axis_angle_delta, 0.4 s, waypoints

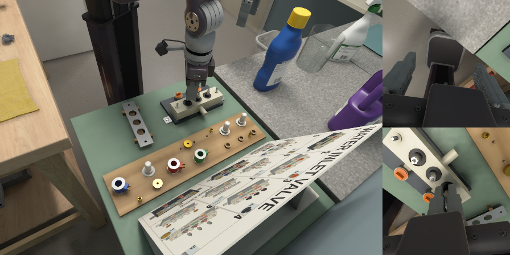R 396 -284 83, 0 0 -100, 53 -85 0, 9. L 410 49 186, 0 0 -100, 0 -100 0, 94. Base. Camera 580 -714 536, -22 57 -79, 87 49 11

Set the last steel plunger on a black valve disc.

right position: 0.1 0.0 -0.7; gripper: 0.0
left position: 0.0 0.0 0.0
base: 0.0 0.0 0.0
